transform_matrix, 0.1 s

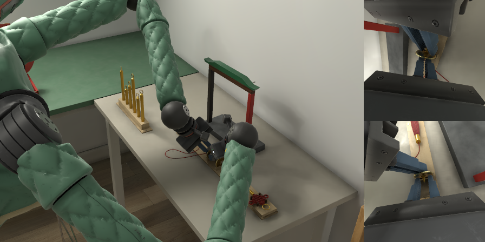R 662 -149 32, -2 64 -76, 100 2 -1, 20. L 657 -116 35, 58 -6 -81, -81 -1 -59, 6. Camera 4 -1129 938, 40 74 -55, 88 -48 0
right matrix: -0.010 1.000 -0.015 0.662 0.765 0.017 0.644 -0.149 0.644 -0.005 -0.765 0.032; gripper: 0.020
left matrix: -0.029 -0.811 0.585 0.657 -0.998 -0.006 -0.058 -0.116 0.051 -0.586 -0.809 0.035; gripper: 0.006

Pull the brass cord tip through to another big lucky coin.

left matrix: -0.030 -0.811 0.585 0.657 -0.998 -0.006 -0.060 -0.118 0.052 -0.586 -0.809 0.036; gripper: 0.000
